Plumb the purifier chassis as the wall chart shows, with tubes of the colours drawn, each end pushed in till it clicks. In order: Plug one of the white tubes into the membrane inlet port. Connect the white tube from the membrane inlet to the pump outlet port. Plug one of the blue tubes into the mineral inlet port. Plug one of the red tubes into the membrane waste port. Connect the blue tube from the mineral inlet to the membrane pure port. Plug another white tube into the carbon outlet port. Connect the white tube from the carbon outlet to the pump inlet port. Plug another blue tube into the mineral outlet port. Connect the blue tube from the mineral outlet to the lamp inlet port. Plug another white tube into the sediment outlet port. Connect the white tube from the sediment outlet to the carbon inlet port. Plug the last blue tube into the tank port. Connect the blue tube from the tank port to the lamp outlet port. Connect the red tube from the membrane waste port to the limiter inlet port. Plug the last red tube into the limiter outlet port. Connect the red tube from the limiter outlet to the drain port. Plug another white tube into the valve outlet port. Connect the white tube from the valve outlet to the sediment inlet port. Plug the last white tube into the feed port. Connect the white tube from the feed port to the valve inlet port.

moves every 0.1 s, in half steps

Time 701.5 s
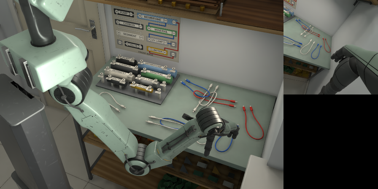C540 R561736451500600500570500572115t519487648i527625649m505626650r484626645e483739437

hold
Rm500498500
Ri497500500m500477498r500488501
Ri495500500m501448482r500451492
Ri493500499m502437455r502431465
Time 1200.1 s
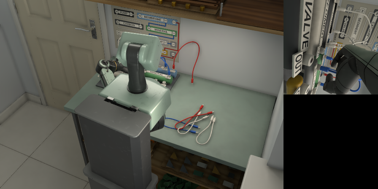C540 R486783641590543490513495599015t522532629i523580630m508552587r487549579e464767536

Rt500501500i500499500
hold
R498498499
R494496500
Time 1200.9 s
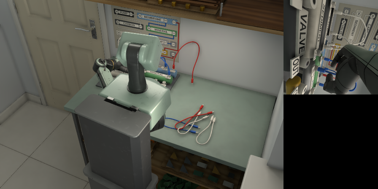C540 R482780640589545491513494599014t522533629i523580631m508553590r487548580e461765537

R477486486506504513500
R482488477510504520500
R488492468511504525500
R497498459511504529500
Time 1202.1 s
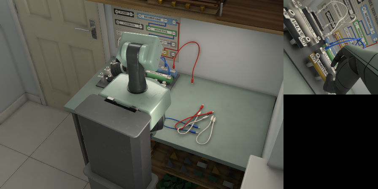C540 R488785609538593503527486595014t522533629i523580630m508553590r487548580e477790516

R544518435505502535500
R542518434506502538500
R544518435506502538500
R547518431505502535500
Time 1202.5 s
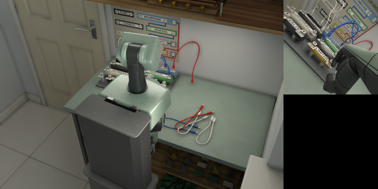C540 R496789595511599508531489594014t522533629i523580630m508553590r487548580e488798504

R547518431505504535500
R546516429506504538500
R546516429506504538500
R546514429507504536500
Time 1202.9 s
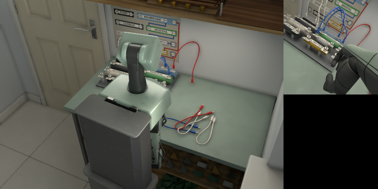C540 R504792579484598514536493593014t522533629i523580630m508553590r487548580e497804488

R546514429505504534500
R542512432506506532500
R539510435507508530500
R537508436507508530500
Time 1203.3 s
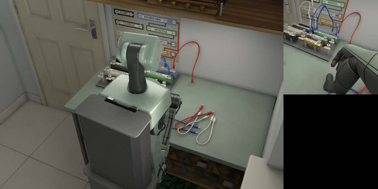C540 R512794565461590521541497591014t522533629i523580630m508553590r487548580e498807472

R537506436507508528500
R537506435508508526500
R537504436509510524500
R533504440507512523500
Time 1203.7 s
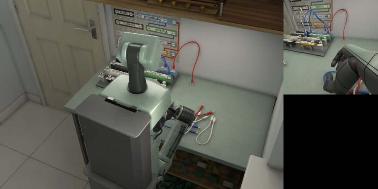C540 R520795551446579531548499588014t522533629i523580630m508553590r487548580e493808460

R533504440507512523500
R533502440507512522500
R534502438508514520500
R532502437507514517500
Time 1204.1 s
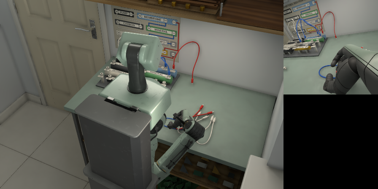C540 R527794538438567542557501582014t522533629i523580630m508553590r487548580e485807455

R532502437507516517500
R532500437507518517500
R533500435507520515500
R531500435508520513500
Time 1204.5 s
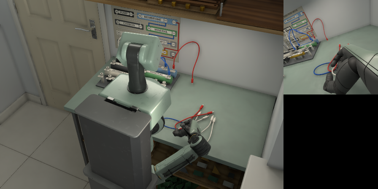C540 R534793524438555556569503573014t522533629i523580630m508553590r487548580e477806457

R531500435507522511500
R531498435506524508500
R530498436506524506500
R530500436504526506500
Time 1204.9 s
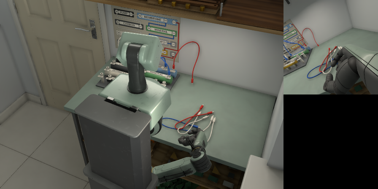C540 R541792510448548570581503558014t522533629i523580630m508553590r487548580e472805463

R531500435503528503500
R529500434502530501500
R528500438501530496500
R526502443499528496500
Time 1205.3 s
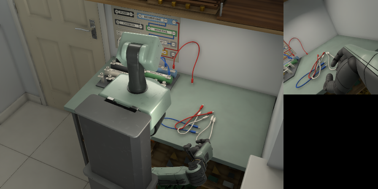C540 R548791496466546582593501538014t522533629i523580630m508553590r487548580e470805470

R520504454498524495500
R515508467496518494500
R513514475497510497500
R511516480498504499500
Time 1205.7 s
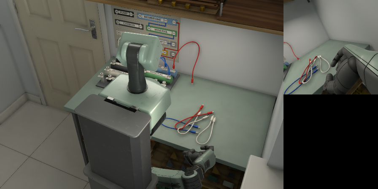C540 R551793489478548585596498526014t522533629i523580630m508553590r487548580e470804475

hold
hold
hold
hold
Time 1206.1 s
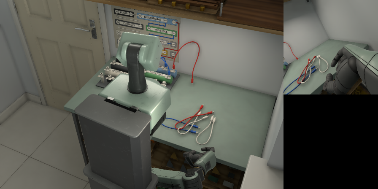C540 R552794489478548585596498526014t522533629i523580630m508553590r487548580e471804475

R501500498 B500500497
B499500492
B499500486
B499500480
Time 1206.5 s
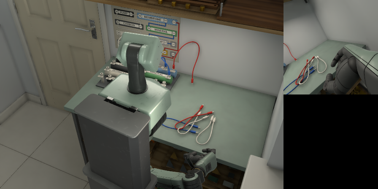C540 R553794486480548585597498523014t522533629i523580630m508553590r487548580e472804475

B498500475
B498500471
B498500466
B497500461
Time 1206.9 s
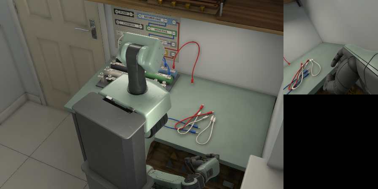C540 R556794478488548587599499514014t522533629i523580630m508553590r487548580e474804475

B496500456
R501500498 B497500453
B497500449
B496500445
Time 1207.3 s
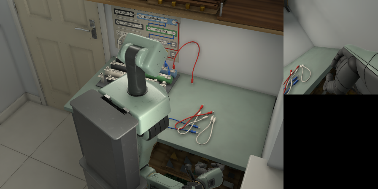C540 R560794465501548588600499499014t522533629i523580630m508553590r487548580e478804474

B495500442
B495500439
B496500437
B496500435
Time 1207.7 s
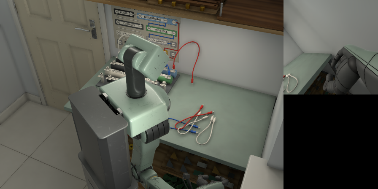C540 R561794449518548586598498480014t522533629i523580630m508553590r487548580e483804473

B495500433
B495500431
B495500431
B495500431
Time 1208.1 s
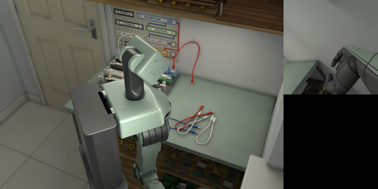C540 R560794430535548580592499460014t522533629i523580630m508553590r487548580e488804471

B495500430
B495500430
B495500431
B495500432
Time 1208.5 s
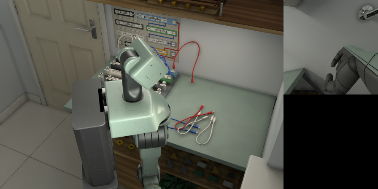C540 R554794412552548571581499442014t522533629i523580630m508553590r487548580e492804467

B495500434
B495500436
B495500438
B495500440
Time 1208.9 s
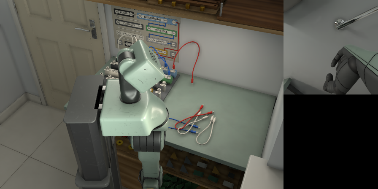C540 R545794398564548559568499427014t522533629i523580630m508553590r487548580e496804463

B496500444
B496500447
B496500451
B497500455
